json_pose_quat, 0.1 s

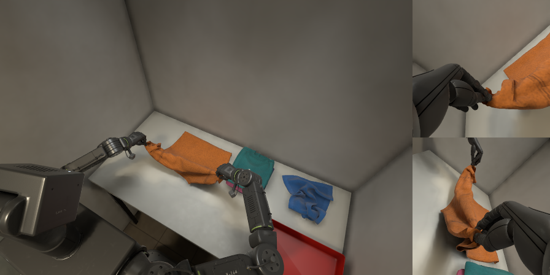R 557 -142 163, 8 24 -97, 30 92 25, 0, tips 13 38 102, 19 48 105, 3 49 106, -11 43 102, -23 45 92. L 533 284 173, 32 -1 -95, -95 2 -32, 0, tips 11 -43 103, 20 -36 103, 3 -46 107, -10 -38 102, -23 -40 92. Base. Camera 101 -329 1069, 54 31 -78, 49 -87 -1
{"right": {"position": [0.557, -0.142, 0.163], "rotation": [0.021, 0.157, 0.979, 0.125], "gripper": 0.000, "thumb": [0.013, 0.038, 0.102], "index": [0.019, 0.048, 0.105], "middle": [0.003, 0.049, 0.106], "ring": [-0.011, 0.043, 0.102], "little": [-0.023, 0.045, 0.092]}, "left": {"position": [0.533, 0.284, 0.173], "rotation": [0.114, -0.692, 0.703, -0.117], "gripper": 0.000, "thumb": [0.011, -0.043, 0.103], "index": [0.020, -0.036, 0.103], "middle": [0.003, -0.046, 0.107], "ring": [-0.010, -0.038, 0.102], "little": [-0.023, -0.040, 0.092]}, "base": [0.000, 0.000, 0.000]}

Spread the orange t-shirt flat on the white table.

{"right": {"position": [0.522, -0.142, 0.142], "rotation": [0.009, 0.095, 0.990, 0.099], "thumb": [0.015, 0.052, 0.095], "index": [0.017, 0.037, 0.101], "middle": [0.003, 0.042, 0.102]}, "left": {"position": [0.496, 0.284, 0.148], "rotation": [0.096, -0.701, 0.700, -0.095], "thumb": [0.015, -0.061, 0.094], "index": [0.017, -0.030, 0.100], "middle": [0.004, -0.036, 0.102], "ring": [-0.010, -0.039, 0.102]}}
